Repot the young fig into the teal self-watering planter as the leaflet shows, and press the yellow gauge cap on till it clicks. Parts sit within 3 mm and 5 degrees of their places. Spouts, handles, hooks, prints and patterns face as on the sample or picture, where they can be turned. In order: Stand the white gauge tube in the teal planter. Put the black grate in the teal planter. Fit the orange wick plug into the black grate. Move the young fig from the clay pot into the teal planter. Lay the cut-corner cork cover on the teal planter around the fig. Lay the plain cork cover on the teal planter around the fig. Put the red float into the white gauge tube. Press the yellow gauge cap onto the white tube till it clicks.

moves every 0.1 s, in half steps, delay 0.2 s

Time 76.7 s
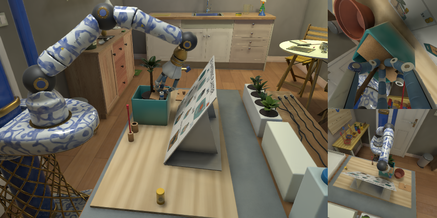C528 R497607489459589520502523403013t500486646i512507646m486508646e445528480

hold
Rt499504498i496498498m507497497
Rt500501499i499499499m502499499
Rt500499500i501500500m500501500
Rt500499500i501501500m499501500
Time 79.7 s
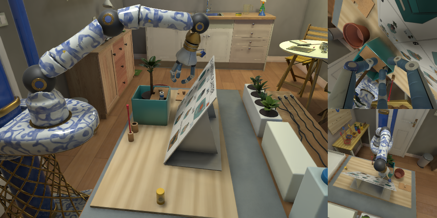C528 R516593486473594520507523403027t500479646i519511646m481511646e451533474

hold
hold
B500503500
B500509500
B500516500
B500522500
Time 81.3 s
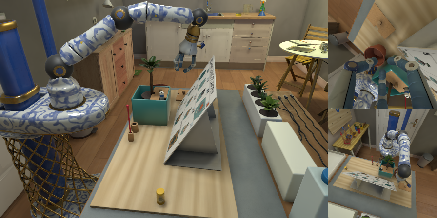C528 R521593524473594520507523403027t500479646i519511646m481511646e456533512

B500550500
B500549500
B500546500
B500542500
B500538500
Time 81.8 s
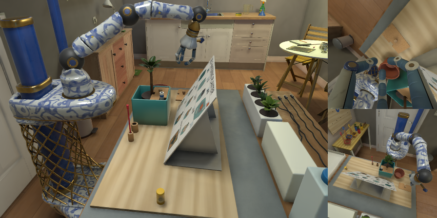C528 R525593552473594520507523403027t500479646i519511646m481511646e460533539

B500534500
B500529500
B500523500
B500517500
B500511500
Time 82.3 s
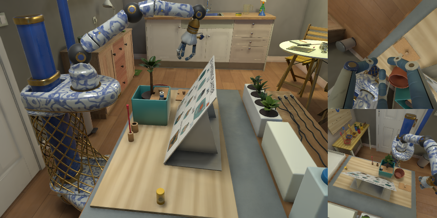C528 R527593572473594520507523403027t500479646i519511646m481511646e462533559

hold
hold
hold
hold
hold
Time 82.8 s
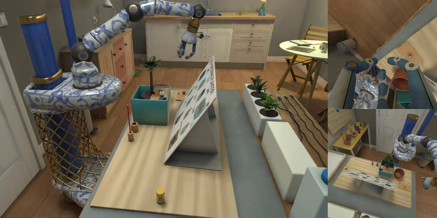C528 R528593577473594520507523403027t500479646i519511646m481511646e463533564

R502510490500490500500
R502522477499478497500
R504536465500464496500
R505546453499450497500
R509558441499438497500
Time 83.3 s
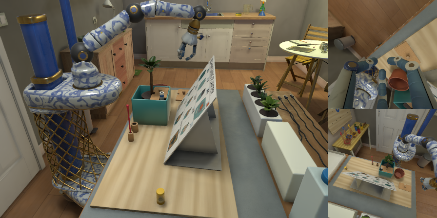C528 R528595574473594518515523404027t500479646i519511646m481511646e464534564

R509566435500432500500
R508568437501432503500
R508572443500432504500
R505568457502438507500
R501560468502448507500
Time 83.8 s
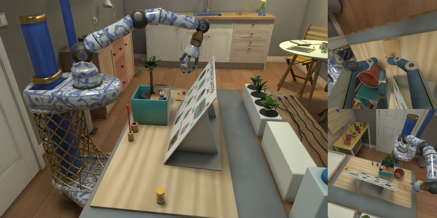C528 R530612558467595501565523427027t500479646i519511646m481511646e469542560

R501544481502460505500
R498528493500474504500
R498514499499486502500
R500502500500496500500
R500498500
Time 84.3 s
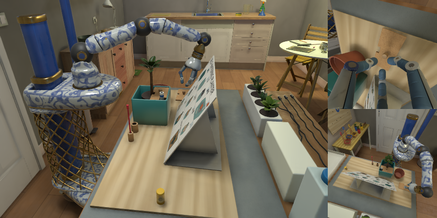C528 R530626550464593488588529462027t500479646i519511646m481511646e473551560

hold
R498502499
R496514499
R494526498
R494532498
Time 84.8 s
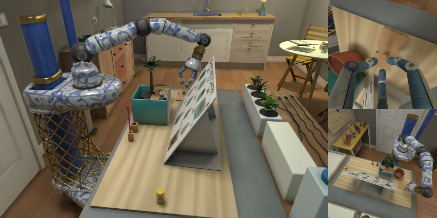C528 R530627550464593487589529464027t500479646i519511646m481511646e473551560

R492534497502502501500
R492532497
R494526498500500500500
R498514499
hold
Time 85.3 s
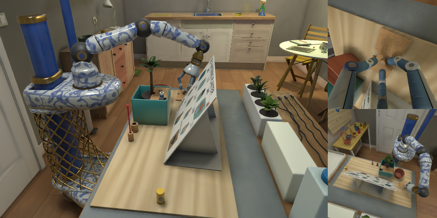C528 R528635549464592488588530463027t500479646i519511646m481511646e474552561

hold
Rt500502500i498499500m502499500
Rt500504500i496498500m504498500
Rt500504500i496498500
Rt500504500i496498500m504498500
Rt500504500i496498500m504498500
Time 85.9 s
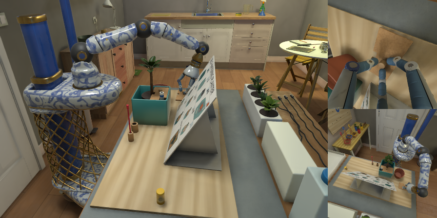C528 R528637549464592488588530463022t500481646i517510647m483510647e474553561

Rt500504500i496498500m504498500
Rt500500501i498499500m504497500
Rt500502499i497498498m503498498
R498500499t500506497i493495496m507496496
Rt500510495i489493493m511494493
hold
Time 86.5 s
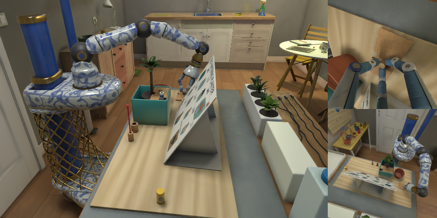C528 R528637549464592488588530463015t500484647i514508647m487507647e474553561

Rt500508496i490494495
hold
hold
R500480500
R500456500500502500500
R498430499501508498500
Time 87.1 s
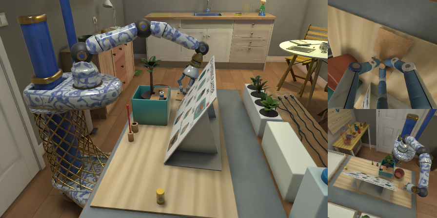C528 R528636549464592488588530463013t500486646i513507646m488507646e474553561

R496408499499514497500e480456501
R486392497500524496500
R475386497500534494500
R459396491501546492500
R445414488501558492500
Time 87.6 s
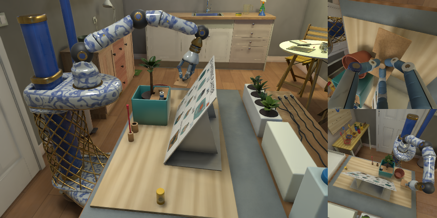C528 R526613549466594493583527451013t500486646i513507646m488507646e469541561

R433436484502564490500
R425452479503566491500
R420464475505568491500
R421472471507568494500m509493495
R421478465508566495500e411440476
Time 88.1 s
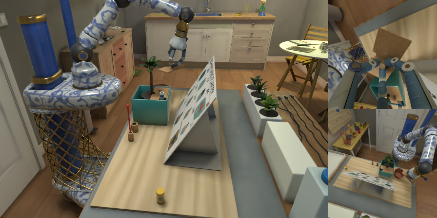C528 R509594546477597512546521414013t500486646i513507646m488507646e450516558

R420480462508566495500e405446469
R419480459508566495500e396452458
R420480456508566495500
R424482453510566495500
R424482451512566496500
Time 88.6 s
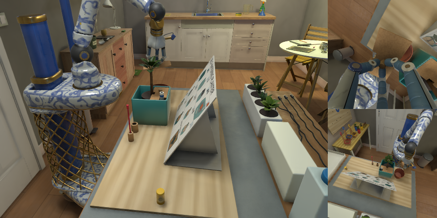C528 R488588536498596529487528405013t500486646i512507646m487507646e423499550

R428484448511566498500
R430486447511566498500
R433488443511566498500
R436490442512568496500
R443494441514568497500
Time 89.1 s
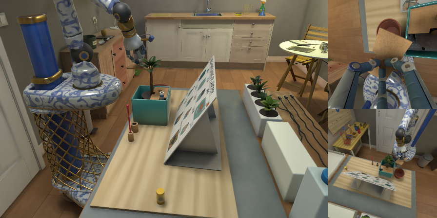C528 R470585524520592533439539431013t500486646i512507646m487507646e387495530

R450500439515568499500
R464510436515570499500
R477520434515568499500e483502522
R501532439513562499500
R527544444511552500500
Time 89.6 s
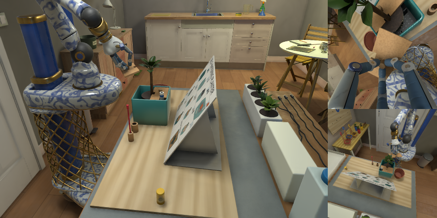C528 R455585506545586523412548494012t500486646i512507646m487507646e364501532

R546548457508536501500
R555546471504522500500
R549534484500512500500e580486485
R539522493e564492494
R523512496
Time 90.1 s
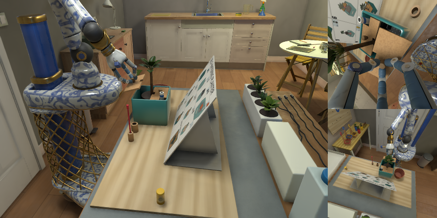C528 R464596494553584514417547531013t500486646i512507646m487507646e380496529

hold
hold
hold
R511506500494500498500
R522514499491500497500
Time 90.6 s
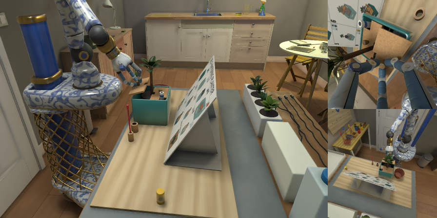C528 R468599493553584512417547531013t500486646i512507646m487507646e389495529

R522516498492500497500e525500496
R516516497496498500500t500508496i492494495e517502487
R509518499497500503500e509504480
R504522500500500506500e508504477
R503518499499500508500
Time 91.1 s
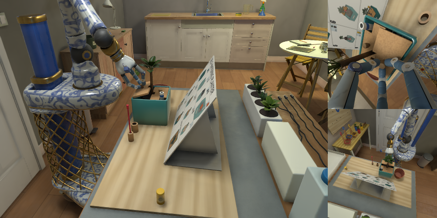C528 R472602492553584508418549528012t500486646i512507646m487507646e393495528

R503510499499500508500
R500506500502500507500
R500504500502500507500
R503504499499500508500
R502504501499500508500
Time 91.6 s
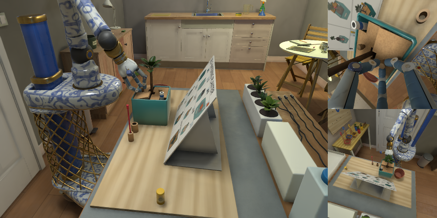C528 R473606492548587509415544528012t500486646i512507646m487507646e395496523

R500504500
hold
hold
Rt500506497i494497497m508495496
Rt500502499i498499499m503498499
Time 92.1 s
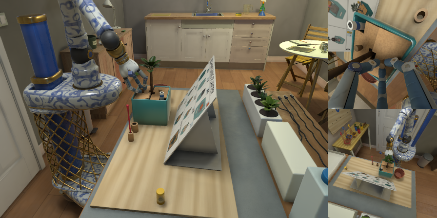C528 R473607492544589509413540528012t500486646i512507646m487507646e397496522

Rt500499500i501500500m499500500
Rt500499500i501501500m499501500
Rt500498500i502501500m498501500
Rt500498500i502501500m498501500
Rt500496500i503502500m497502500
Rt500497500
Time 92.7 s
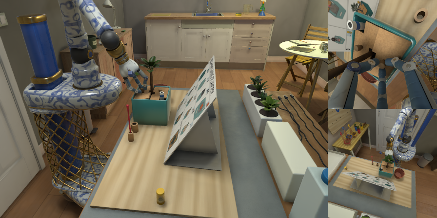C528 R473607492544589509413540528016t500483646i514508646m486508647e397496522

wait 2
Ri501501500m499501500
Rm499501500
Rt500499500
Ri501501501
hold
R500498500503500499500
R496492499507500492500
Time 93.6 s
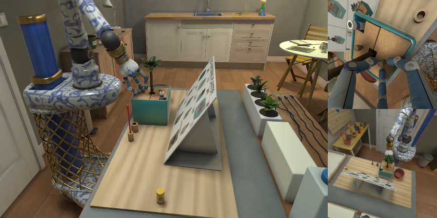C528 R473607492544589509413540528025t500479646i518510646m482510647e397496522

R492484497514500486500
R491478497518500479500
R489474494519500477500t500502500i498499500m501499500
R483476487513494481500t500503499i495497498m505498498
R480482478503488491500t500501500i499499500m501500500
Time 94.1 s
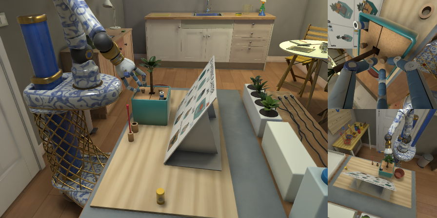C528 R472603492554582518418547533026t500479646i518511647m482510647e391497519

R477492464492480504500
R473498447484472513500t500500501
R471496429479464518500
R470490412475458523500
R478482404476454525500
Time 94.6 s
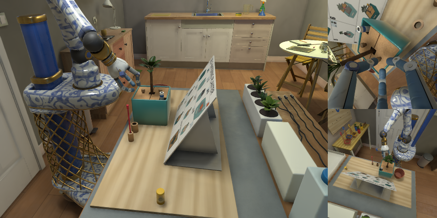C528 R465600482550583525413548515023t500480647i517510647m483510647e386500513

R489476402478454526500
R502474403480452527500
R512474409483452524500
R518480421484456520500e538548431
R519488437487460517500e540544444
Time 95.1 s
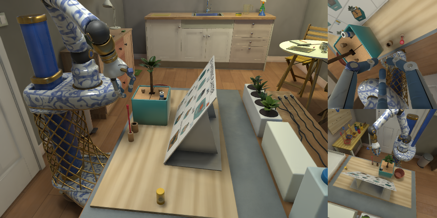C528 R460595456519596522409526467023t500481647i517510647m483510647e391507497

R518498458492470510500
R515504478493478506500
R507504492
hold
hold
